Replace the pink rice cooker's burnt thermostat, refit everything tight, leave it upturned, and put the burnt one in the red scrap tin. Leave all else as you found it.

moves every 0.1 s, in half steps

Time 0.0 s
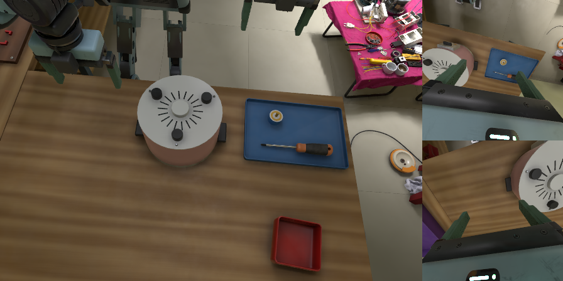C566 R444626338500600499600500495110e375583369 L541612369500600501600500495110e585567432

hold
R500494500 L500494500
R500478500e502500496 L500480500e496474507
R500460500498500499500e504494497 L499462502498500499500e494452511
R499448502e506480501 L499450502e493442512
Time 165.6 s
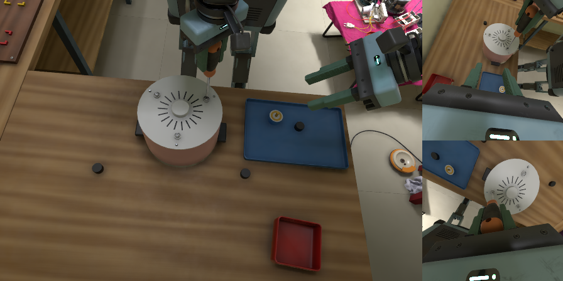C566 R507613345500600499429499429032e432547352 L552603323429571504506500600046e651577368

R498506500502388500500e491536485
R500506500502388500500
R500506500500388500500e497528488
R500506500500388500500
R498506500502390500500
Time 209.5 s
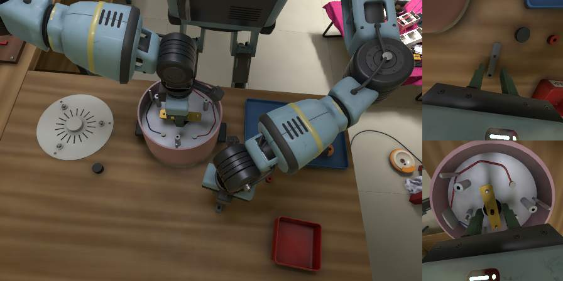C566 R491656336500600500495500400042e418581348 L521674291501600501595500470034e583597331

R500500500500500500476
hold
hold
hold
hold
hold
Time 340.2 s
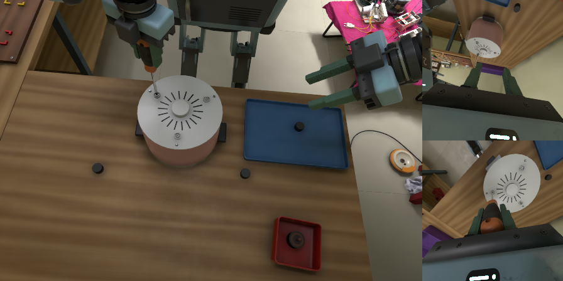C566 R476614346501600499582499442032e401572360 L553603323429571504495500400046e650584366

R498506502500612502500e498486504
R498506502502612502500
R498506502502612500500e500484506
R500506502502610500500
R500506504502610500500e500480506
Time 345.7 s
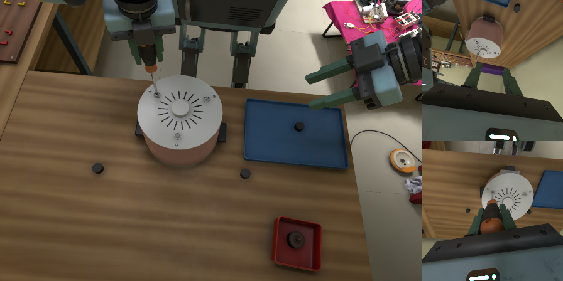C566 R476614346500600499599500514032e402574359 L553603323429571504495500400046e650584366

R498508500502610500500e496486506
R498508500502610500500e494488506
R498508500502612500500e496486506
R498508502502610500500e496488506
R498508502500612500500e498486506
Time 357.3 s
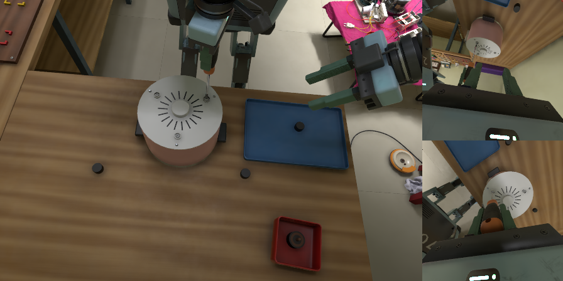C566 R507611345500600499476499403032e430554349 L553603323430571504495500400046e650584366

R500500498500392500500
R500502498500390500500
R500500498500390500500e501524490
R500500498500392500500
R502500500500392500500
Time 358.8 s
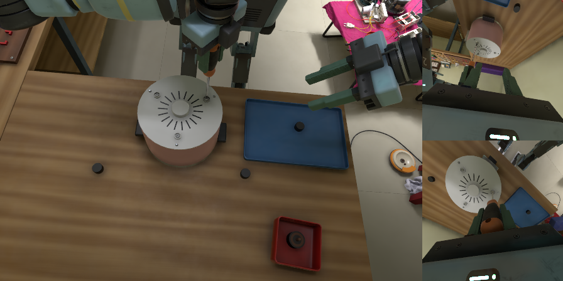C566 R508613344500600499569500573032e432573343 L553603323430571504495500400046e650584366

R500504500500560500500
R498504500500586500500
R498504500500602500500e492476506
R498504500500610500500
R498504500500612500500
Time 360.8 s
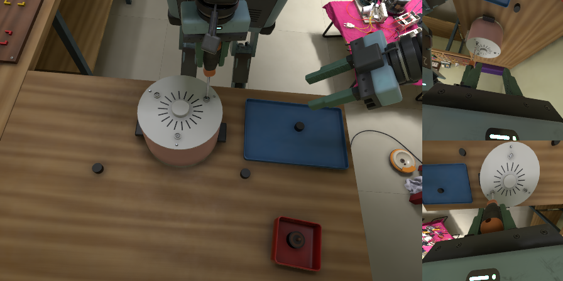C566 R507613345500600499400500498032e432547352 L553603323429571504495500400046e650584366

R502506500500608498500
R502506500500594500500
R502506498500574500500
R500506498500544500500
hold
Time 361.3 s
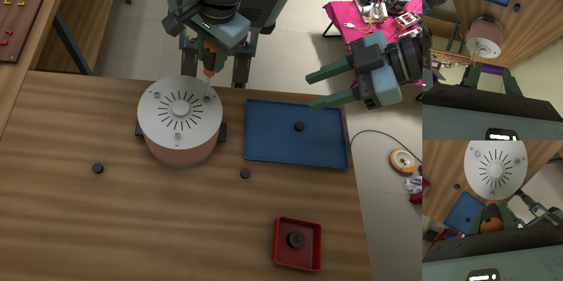C566 R508613345500600499426500567032e434540356 L553603323429571504495500400046e650584366

R500506500
hold
R500504500
R500496500
R500488500500496498500
R498486500500470498500e494500502
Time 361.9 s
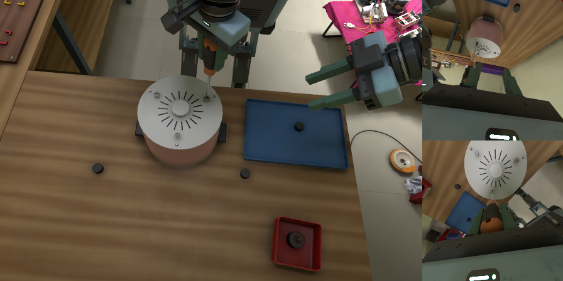C566 R508612345500600499424501564032e434540356 L553603323429571504495500400046e650584366

R498492500500440500500
R500498502500416500500
R500502500500400500500
R498500500500392500500
R498500500500390500500e493532484
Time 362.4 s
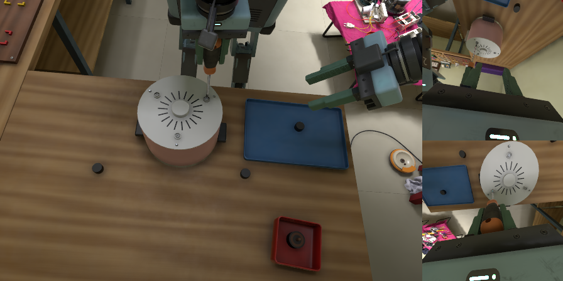C566 R507611345500600499402500482032e431547352 L553603323430571504495500400046e650584366

R498500500500390500500
R498500500500390500500
R498500498500392500500e497528488
R498500498500392500500
R500500500500392500500
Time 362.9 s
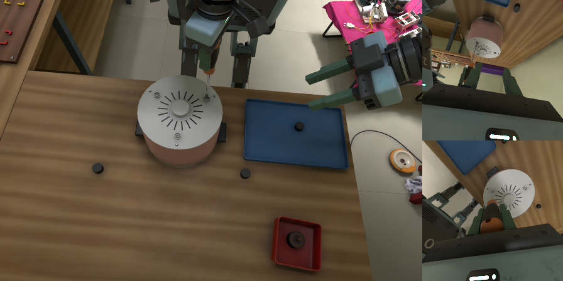C566 R507611345500600500466500406032e430555349 L553603323430571504495500400046e650584366

R500500500500392500500e503524490
R500500498500390500500
R500500498500390500500
R500502498500390500500
R500500498500392500500e500524492
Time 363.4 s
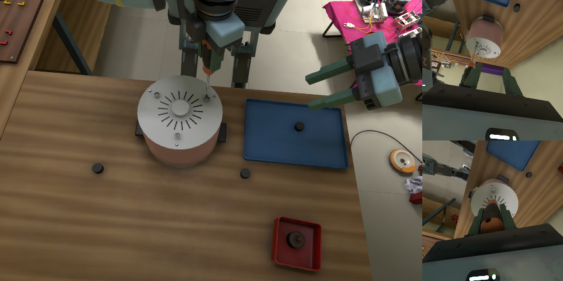C566 R507612344500600500564500423032e430563346 L553603323429571504495500400046e650584366

R502500498500390500500
R502498500500390500500
R502498500500390500500e506518494
R502500498500392500500
R502500500500390500500
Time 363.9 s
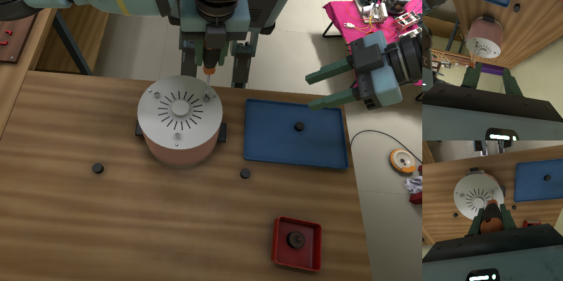C566 R507611344500600500599500517032e432569344 L553603323429571504495500400046e650584366

R502500500500394500500e504514496
R502500500500408500500e500490502
R502502500498426500500e498484504
R500510502498458500500
R498516502500492500500
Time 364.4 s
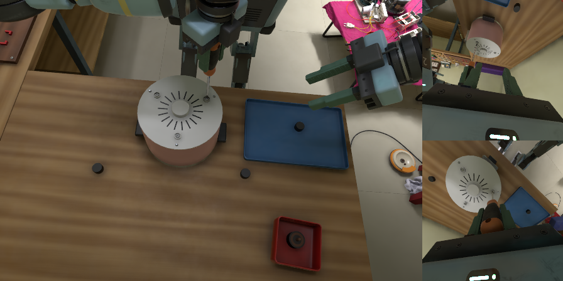C566 R508613344500600499568501573032e432570344 L553603323429571504495500400046e650584366

R498514500502528500500
R500504498500560500500
R500504500500586500500
R498504500500602500500
R498504500500610500500e494478506
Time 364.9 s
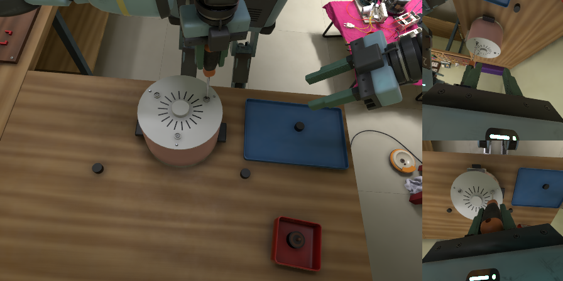C566 R507613344500600499599500512032e431568344 L553603323429571504495500400046e650584366

R498504500500610500500
R498504500500612500500
R498504500500612500500e494476508
R498504502500608500500
R498504502500608500500
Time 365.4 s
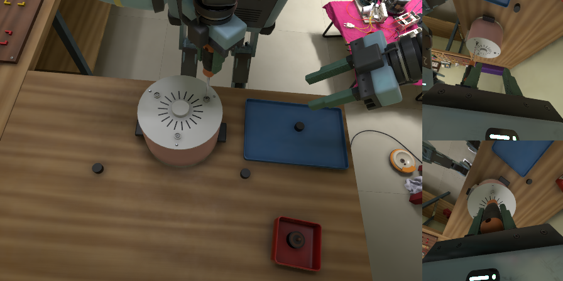C566 R507613344500600499561499421032e430562346 L553603323429571504495500400046e650585366

R498504502500608500500
R500504502500610500500
R500504502500612500500
R500504502500612500500
R500504502500610500500
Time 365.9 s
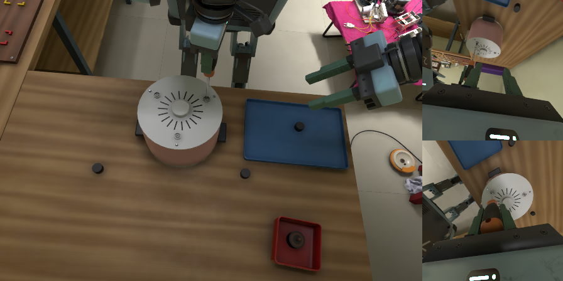C566 R507614345500600499463499407032e430556348 L553603323429571504495500400046e650585366

R502504502500610500500
R502504502500612500500e507470512
R502504502500612500500
R502504502500612500500e509464515
R502506500502610500500
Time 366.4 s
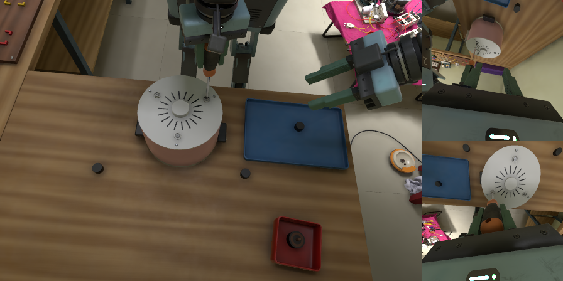C566 R507614345500600499401500486032e432547352 L552603323429571504495500400046e650584366

R502506500502610500500
R502506500500608500500
R502506500500596500500e511468517
R502506500500578500500
R502506500500546500500
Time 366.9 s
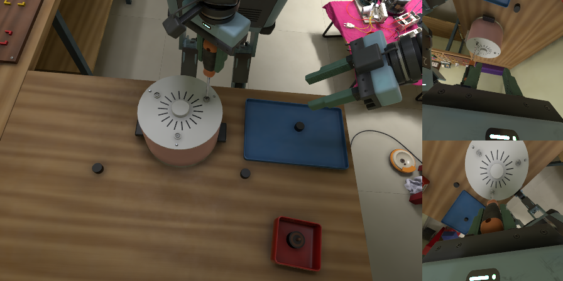C566 R508614345500600499424500565032e434539356 L553603323429571504495500400046e650584366

R500506500500516500500
hold
hold
R500496500
R500488500500496500500
R500486500500470500500
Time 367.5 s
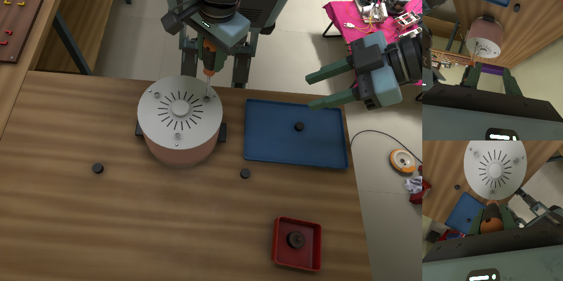C566 R508612345500600499425500567032e435538357 L553603323429571504495500400046e650584366

R500494500500440500500
R498500500500416500500
R498500500500400500500e489532483
R498500500500392500500
R498500502500390500500e491532485
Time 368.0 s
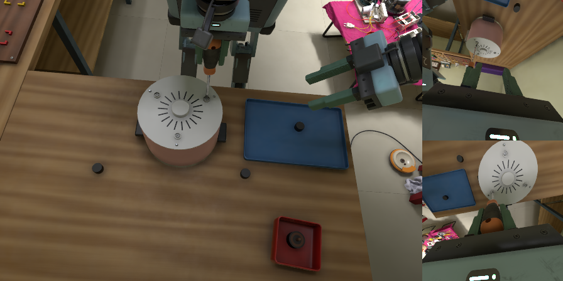C566 R507612345500600499400500492032e432546353 L553603323429571504495500400046e650584366

R498500502502392500500
R498500500500390500500
R498500498500390500500e495528488
R500500498500392500500
R500500498500392500500
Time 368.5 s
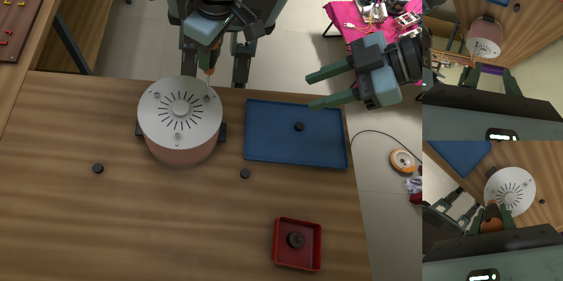C566 R507612345500600499456500410032e430555349 L553603323430571504495500400046e650584366

R500500498500390500500e499524490
R500500498500390500500
R500500500500390500500
R500500498500392500500
R500500498500390500500e504524492
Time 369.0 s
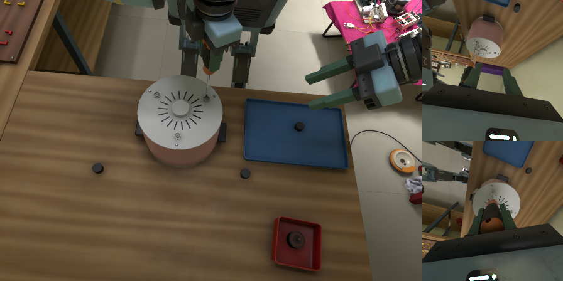C566 R507612345500600500556499417032e430563346 L553603323430571504495500400046e650584366

R502500498500390500500
R502500500500390500500
R502500500500392500500e506524492
R502500498500392500500
R502500500500390500500e508520494
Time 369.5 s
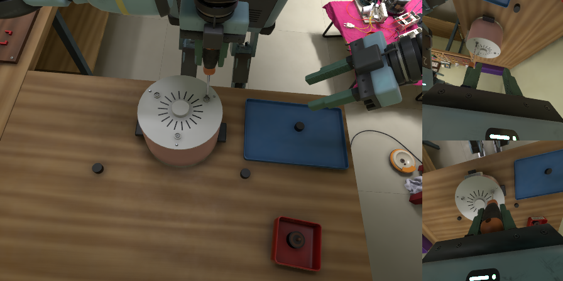C566 R507612344500600500600500506032e431570344 L553603323430571504495500400046e650585366

R502498500498394500500
R500500502498408500500e504510498
R500502502500426500500e498486504
R500508500500458500500
R500518500500492500500
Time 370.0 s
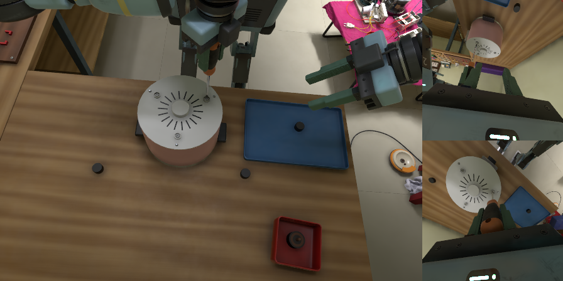C566 R508612344500600499569500573032e432570344 L553603323429571504495500400046e650584366

R500514500500528500500
R500504498500560500500e496484504
R498504498500586500500
R498504500500602500500
R498504500500610500500
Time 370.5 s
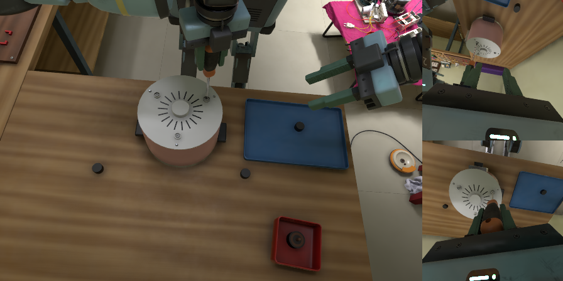C566 R507614344500600499598500522032e431567344 L553603323429571504495500400046e650584366

R498504500500612500500e492474508
R498504500500610500500
R498504502500610500500
R498504502500608500500
R498504502500608500500
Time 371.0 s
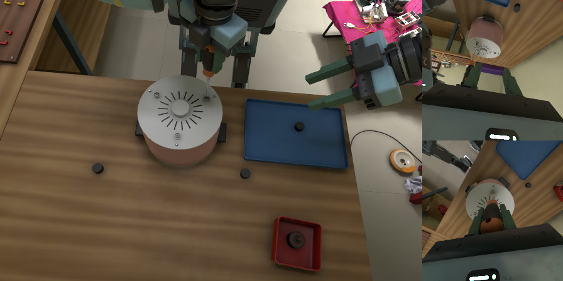C566 R507614344500600499569499427032e430561346 L553603323429571504495500400046e650584366

R500504502500608500500
R500504502500610500500
R500504502500612500500
R500504502500612500500
R500506502500610500500
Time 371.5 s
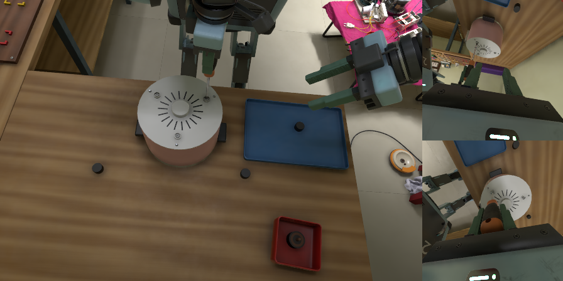C566 R507614345500600499473499404032e430555349 L553603323429571504495500400046e650584366

R502506502500612500500e505470512
R502506502500612500500
R502506502500610500500
R502506500500612500500e507466516
R502506500500610500500
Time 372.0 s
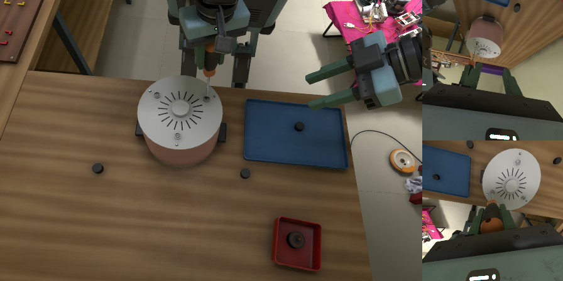C566 R507614345500600499403500475032e432547352 L553603323429571504495500400046e650584366

R502506500500612500500
R502506500500610500500
R502506500500596498500e511468517
R502506500500578500500
R502506500500546500500
